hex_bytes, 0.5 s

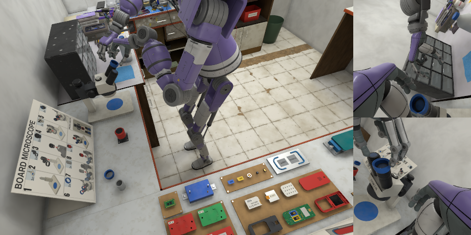R -426 612 969, -21 94 -26, -58 -34 -74, 53, tips 15 13 125, 24 80 126, 6 81 125, -10 40 66. L -343 551 858, -58 79 -22, 71 35 -61, 51, tips 15 -14 125, 24 -79 126, 7 -80 125, -10 -40 66. Base. Camera 1584, -6 77 64, 100 8 0

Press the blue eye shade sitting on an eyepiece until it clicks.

8008008008008008007278008008008008008008008008008008008007FB7FE7FD8067FA81D8E37FE7B48007FA8397FA7FF8397FA800800800800800800
